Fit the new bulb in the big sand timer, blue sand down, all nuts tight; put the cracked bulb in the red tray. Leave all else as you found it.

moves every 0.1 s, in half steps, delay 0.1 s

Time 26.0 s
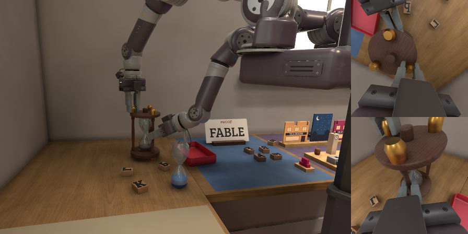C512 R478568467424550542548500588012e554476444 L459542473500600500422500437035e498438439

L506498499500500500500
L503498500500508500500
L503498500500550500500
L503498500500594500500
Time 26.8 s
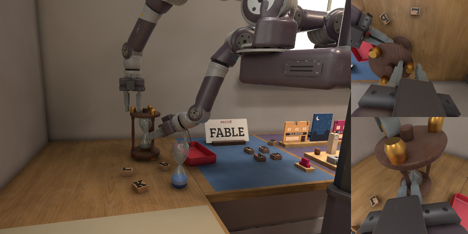C512 R478568467424550541548500588012e554476444 L459542473500600500402500522035e498438439

L503498500500620500500
L503498500500620500500
L503498500500620500500
L503498500500620500500
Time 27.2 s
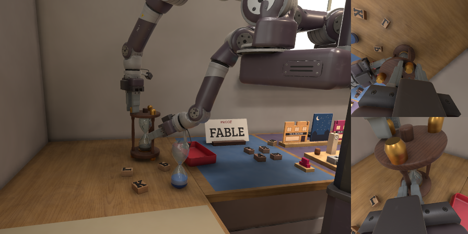C512 R478568467424550541548500588012e554476444 L459543473500600500456500590035e498438439

L503498500500620500500
L503498500499618502500
L503496500499618502500
L503496500500620500500
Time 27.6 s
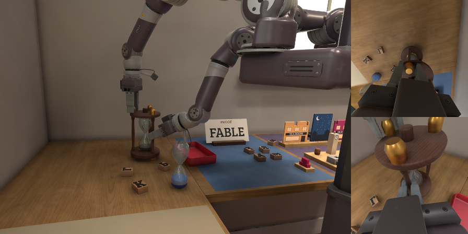C512 R478568467424550541548500588012e554476444 L459543473500600500542500591035e498438439

L503498500500622500500
L503498500499620502500
L503498500499620502500
L503498500500620500500
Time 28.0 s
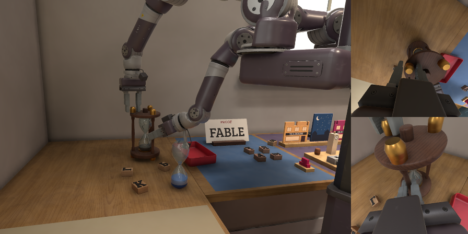C512 R478568467424550541548500588012e554476444 L459542473500600500597500523035e498438439

L503498500500620500500
L503498500500620500500
L504498498500620503500
L504498498500620503500
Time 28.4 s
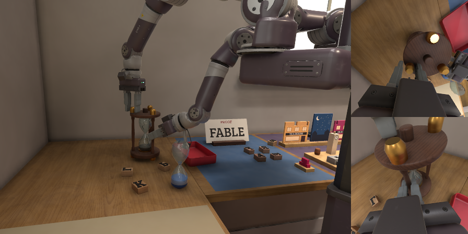C512 R478568467424550541548500588012e554476444 L459543473500600500579500438035e498438439

L503498500499620502500
L502496501500618500500
L503496500500620500500
L503498500499614502500
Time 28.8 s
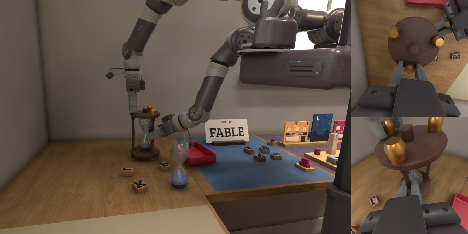C512 R478568467424550541548500588012e554476444 L459542473500600500501500400035e498438439

L503498500499584502500
L503498500500550500465
L503498500500522500500
hold
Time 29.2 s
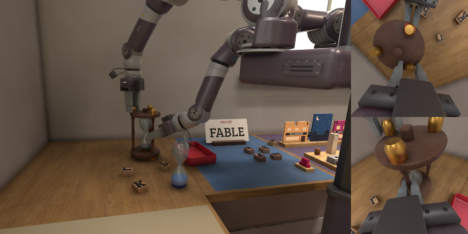C512 R478568467424550541548500588012e554476444 L459542473500600500449500414023e498438439

hold
L504498501502500501500
hold
hold
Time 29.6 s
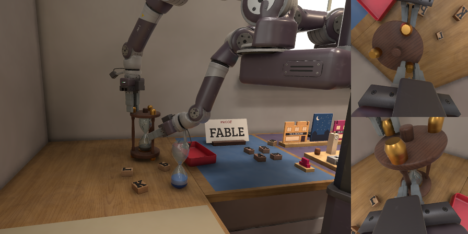C512 R478568467424549542548500588012e554476444 L459542473499600500448500414023e498438439

L503498500
hold
L503498500500492500500
L503498500500450500500
L504498501501406498500
L504498501501384498500
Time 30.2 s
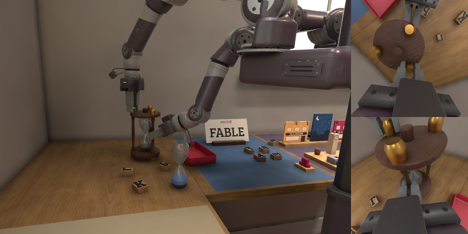C512 R478568467424550542548500588012e554476444 L459542473500600500472500404023e498438439

L504498501501382498500
L504498501501380498500
L504498501503380500500
L504498501503380500500
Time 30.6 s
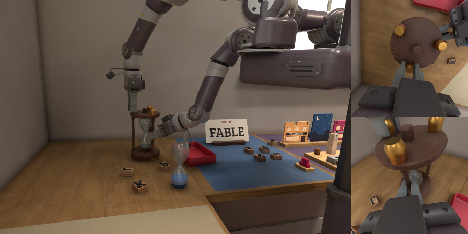C512 R478568467424550542548500588012e554476444 L459542473500600500556500417023e498438439

L504498501503380500500
L503498502503382500500
L503498502503382500500
L503498502503380500500
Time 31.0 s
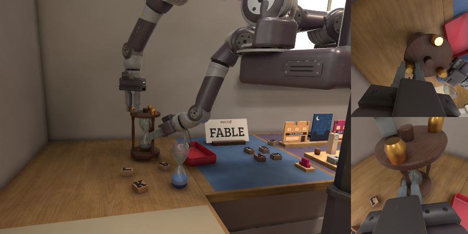C512 R478568467424549542548500588012e554476444 L459542472500600499600500492023e498438439

L503498502503380500500
L502498501503378500500
L502498501503380500500
L502498501502380501500
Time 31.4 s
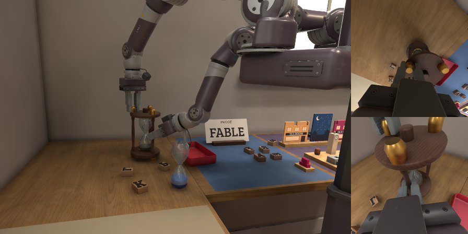C512 R478568467424550542548500588012e554476444 L459542472500600500568500573023e498438439

L502498501502382501500
L502498501502380501500
L500498500502382501500
L500498500502380501500
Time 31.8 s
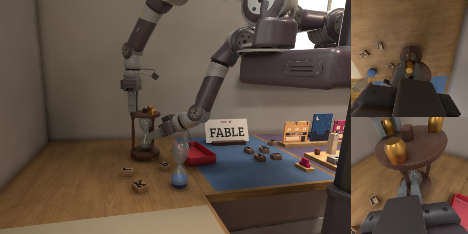C512 R478568467424550541548500588012e554476444 L459542473500600500485500599023e498438439

L503498500500380500500
L503498500500382500500
L503498500500380500500
L503498500500382500500
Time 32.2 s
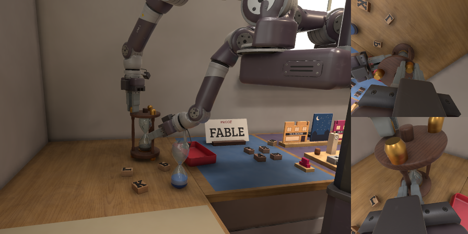C512 R478568467424550541548500588012e554476444 L459542473500600500414500551023e498438439

L503498500500380500500
L503498500500380500500
L503498500500386500500
L504498498500414500500
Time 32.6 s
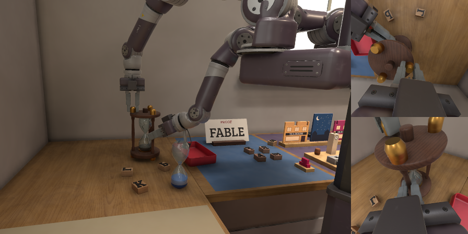C512 R478568467424550541548500588012e554476444 L459542473500600500406500466023e498438439

L504498498500448500512
L504498498500476500500
hold
hold
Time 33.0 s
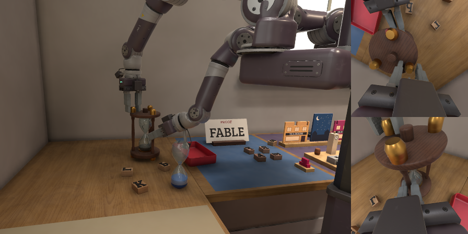C512 R478568467424550541547500588012e554476444 L459542473500600500423500436035e498438439

L502498501500510500500
L502498501500550500500
L503496500500594503500
L503496500500614503500
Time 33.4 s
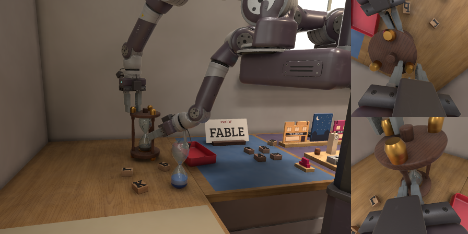C512 R478568467424550541547500588012e554476444 L459542473500600500410500457035e498438439

L503498500500620500500
L503500500500620500500
L503498500499618502500
L504496498499620502500
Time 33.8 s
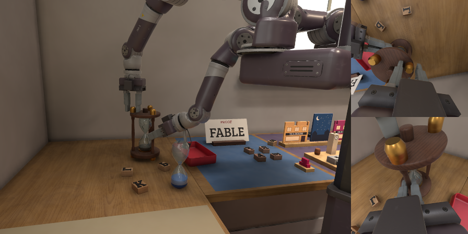C512 R478568467424550541547500588012e554476444 L459542473500600500410500544035e498438439

L504496498500620500500
L503498500500620500500
L503498500500620500500
L503498500500620500500
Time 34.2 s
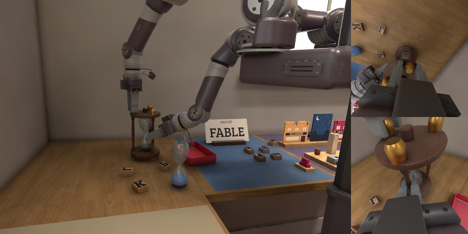C512 R478568467424550541547500588012e554476444 L459542473500600500478500597035e498438439

L503498500499620502500
L503498500500620503500
L503498500500620500500
L503498500500620500500
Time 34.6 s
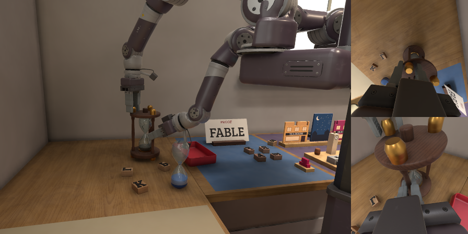C512 R478568467424550541547500588012e554476444 L459542473500600501562500578035e498438438

L503498500499620502500
L503496500499618502500
L503496500499620502500
L503498500502620501500
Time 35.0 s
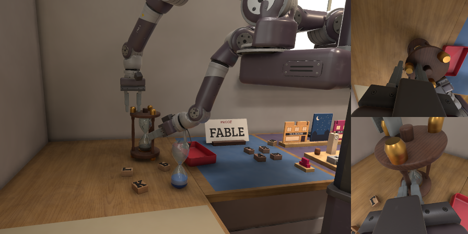C512 R478568467424550541547500588012e554476444 L459542473500600500600500501035e498438439

L503498500500620500500
L503498500499618502500
L503498500500620503500
L503498500502622501500
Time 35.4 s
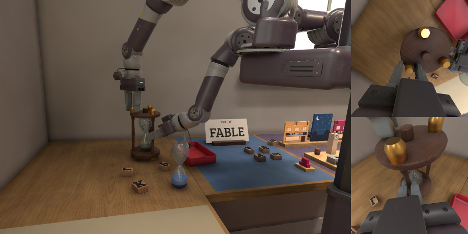C512 R478568467424550541547500588012e554476444 L459542473500600500563500422035e498438439

L503498500500618500500
L503498500499618502500
L503496500499614502500
L503496500500584500500
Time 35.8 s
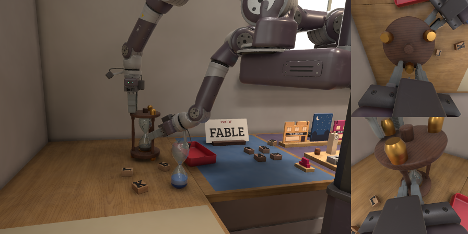C512 R478568467424550541547500588012e554476444 L459542473500600500479500402035e498438439

L503498500502550501465
L503498500502522501500
L503498500
hold
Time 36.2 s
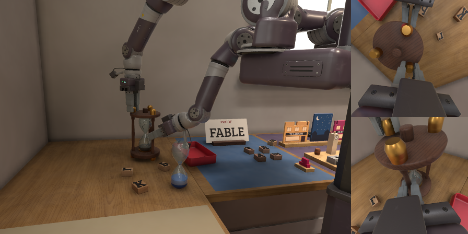C512 R478568467424550541548500588012e554476444 L459542473500600501448500415023e498438438

L503498500500500500500
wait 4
L503500500
hold
hold
L503500500500450500500
L503500500500400500500
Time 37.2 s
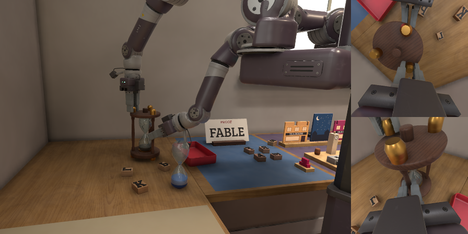C512 R478568467424550541547500588012e554476444 L459542473500600500461500408023e498438438

L503500500500382500500
L504500501500380500500
L504500501500378500500
L503500500501378498500
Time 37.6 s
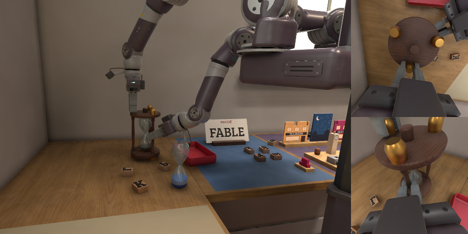C512 R478568467424550541548500588012e554476444 L459542473499600500546500411023e498438439

L503500500501380498500
L504500501500380500500
L504500501500380500500
L504500501501378498500
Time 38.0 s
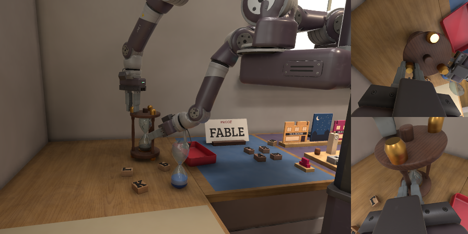C512 R478568467424550541548500588012e554476444 L459542473499600500598501480023e498438439

L503500500501378498500
L503500500501380498500
L504500501501380498500
L504500501500378500500
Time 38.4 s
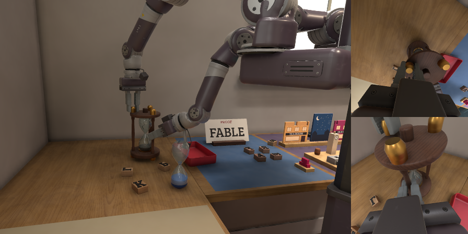C512 R478568467424550541548500588012e554476444 L459542473500600500576500565023e498438438

L503500500500380500500
L503500500500380500500
L503500500503380500500
L503498500502378501500
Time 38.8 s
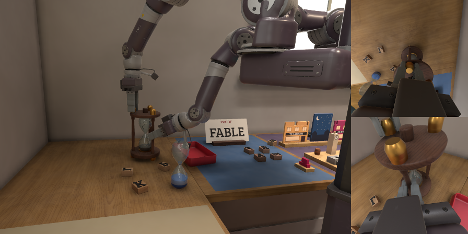C512 R478568467424550541548500588012e554476444 L459542473500600500497500600023e498438439

L503498500500380500500
L502498501500382500500
L503498500500380500500
L503498500502380501500
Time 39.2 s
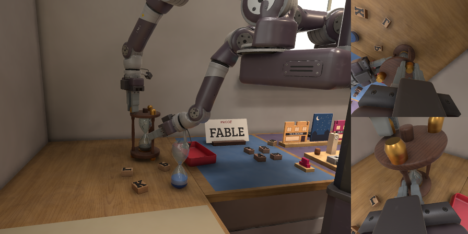C512 R478568467424550541548500588012e554476444 L459542473500600500420500561023e498438439

L503498500502380501500
L503498500501378498500
L503498500501380498500
L503498500500386500500
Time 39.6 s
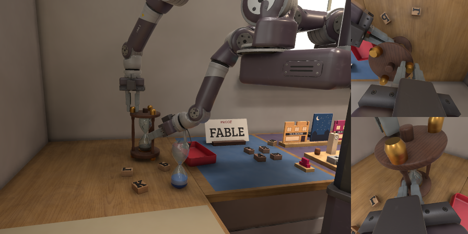C512 R478568467424550541548500588012e554476444 L459542473500600500403500476023e498438438

L503498500500414500500
L504498501500450500500
L503494500500478500500
L503490500
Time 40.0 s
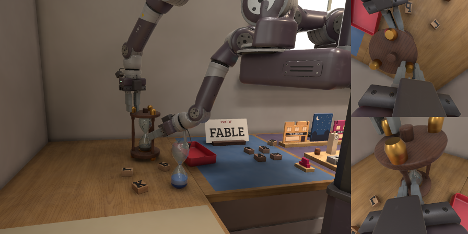C512 R478568467424550541548500588012e554476444 L459542473500600500423500437023e498438438

hold
hold
hold
L503488500
L504474498
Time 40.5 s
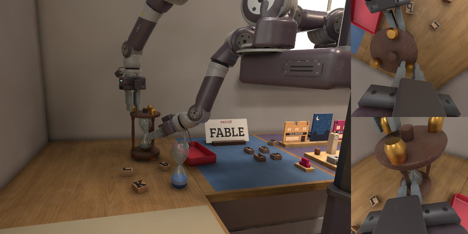C512 R478568467424550541548500588012e554476444 L459541473500600500423500436023e498437438

L502454494499504502500
L498444483499514502500
L490454457500538500500
L485478431500562500500
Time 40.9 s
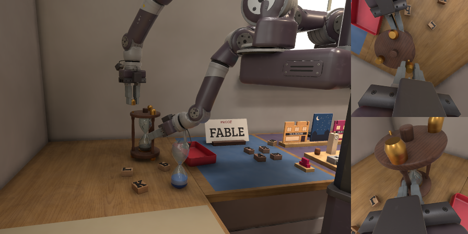C512 R478568467424549541548500588012e554476444 L458532470499600500418499443023e499429434

L479510411500580500500
L478538406497588500500
L479564411497588500500
L483586417499586502500
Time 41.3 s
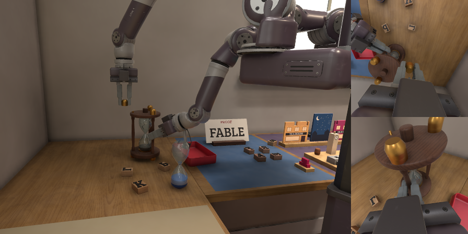C512 R478568467424550541547500588012e554476444 L453536452500600500400500499023e494430425

L486598426500580503500
L486602432500574503500
L487604435499570502500
L487606438499568502500e460590470
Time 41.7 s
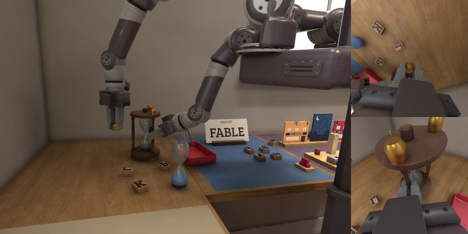C512 R478568467424550541547500588012e554476444 L449558436500600501416500554023e486446418

L489606442499566502500e463590472
L488598446500560503500
L489582454500550503500
L492562464500540503500
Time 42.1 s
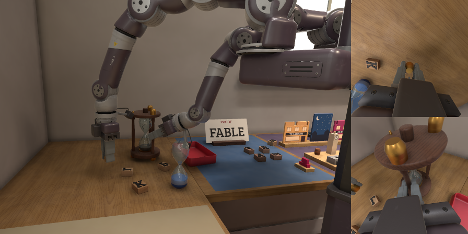C512 R478568467424550541547500588012e554476444 L445580424501600500449500586023e480465412

L497546478500526503500
L501534488499514502500
L501522496499506502500
L501516498
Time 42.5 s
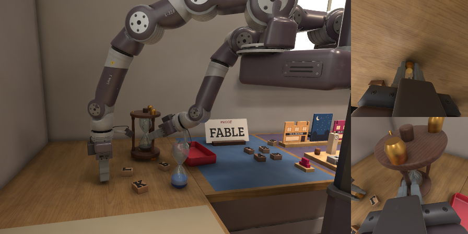C512 R478568467424550541547500588012e554476444 L444590419500600500465500594023e480473410

L502508501
L502504501
hold
hold
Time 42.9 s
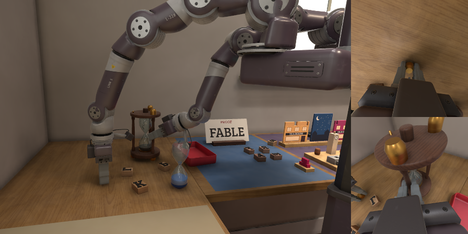C512 R478568467424550541547500588012e554476444 L444591419500600500465500594023e480475410

L503506500502500501519
hold
hold
hold
L502494501
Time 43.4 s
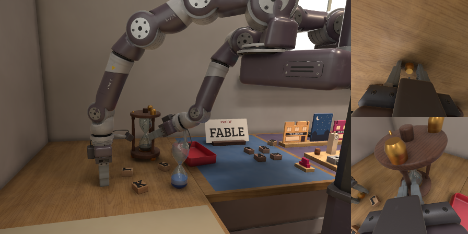C512 R478568467424550541547500588012e554476444 L444592419500600500465500594042e480475409

L502484501500500500500
L503466502500504500500
L505444504500510500500
L510428510500530500500
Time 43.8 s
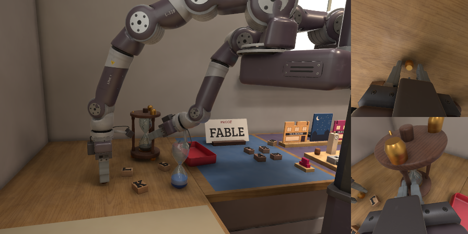C512 R478568467424550541547500588012e554476444 L444585420500600500469500595042e479468410

L519422522500560500500
L526418532500586500500
L528418539498604499500
L530422540498610499500
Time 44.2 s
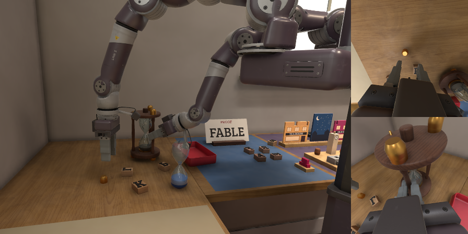C512 R478568467424549542548500588012e554477444 L449568426499600500526500597042e482450414

L531422541498612499500
L534422541498612499500
L531420541500612500500
L531422541500612500500
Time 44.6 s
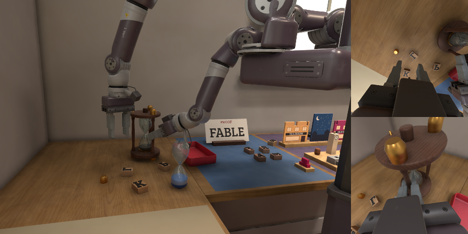C512 R478568467424549542548500588012e554477444 L455552434499600500589501546042e489434419

L533424543498612499500
L535428544498612499500
L535432547498612499500
L538436549498614499500
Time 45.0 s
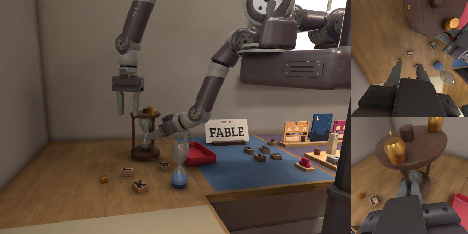C512 R478568467424549542548500588012e554477444 L462536443499600500594501466042e498422423

L540442550498614499500
L542452554500612500500
L545466559500610500500
L547482563498612499500
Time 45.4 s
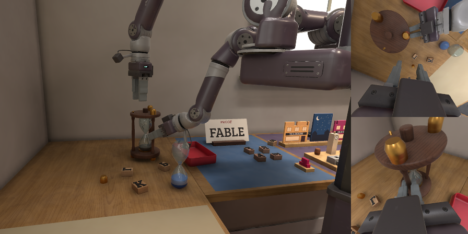C512 R478568467424549542548500588012e554477444 L471526455499600500538501407042e506415428

L547500563498612499500
L540518553501606498500
L529532535501594498500
L518534519500574500500
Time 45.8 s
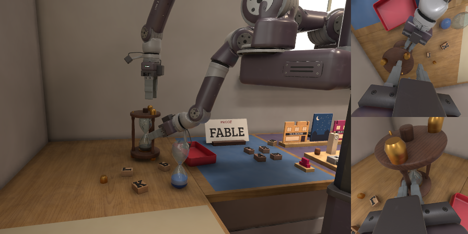C512 R478568467424549542548500588012e554476444 L479530466500600500462500408042e510417435

L510526507502546501500
L503514502502522501500
L502506501500508500500
L503502500500504500500
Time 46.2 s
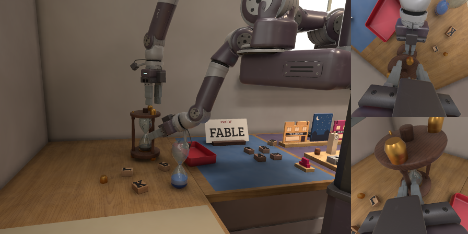C512 R478568467424549542548500588012e554476444 L480534467500600500442500419042e509420437

hold
hold
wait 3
L503506500
L503516500
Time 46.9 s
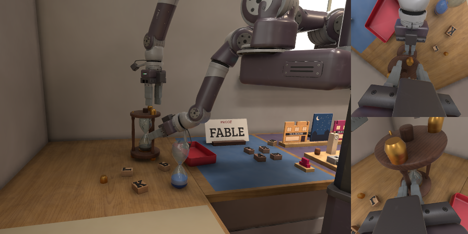C512 R478568467424549542548500588012e554476444 L480534467500600500441500419042e509421437

L503528500
L503534500
L501528498
L501518498
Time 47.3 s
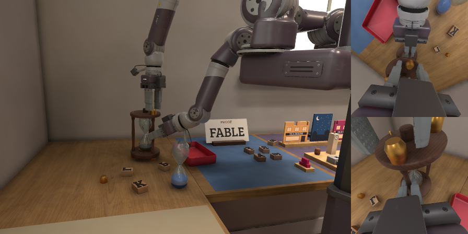C512 R478568467424550542548500588012e554476444 L480541467500600500441500419042e507426439

L503510500
L503504500
hold
hold
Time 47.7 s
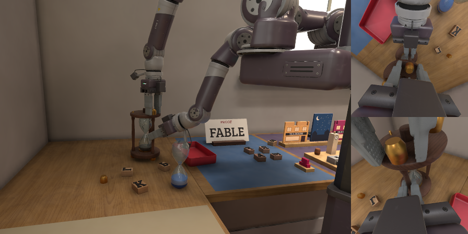C512 R478568467424550542548500588012e554476444 L480543466500600500441500419042e506427439

L503498500500500500460
L503498500500500500460
L502498501500500500474
hold
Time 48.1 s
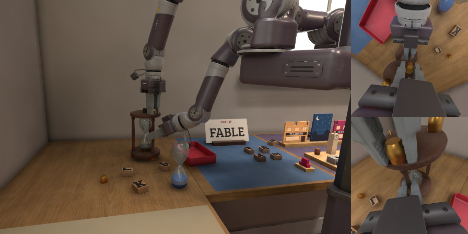C512 R478568467424550541548500588012e554476444 L480543466500600500441500419023e506427439

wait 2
L500498503
L499500504500498500500
L499500504500484500500
R503502500 L499500504502470501500
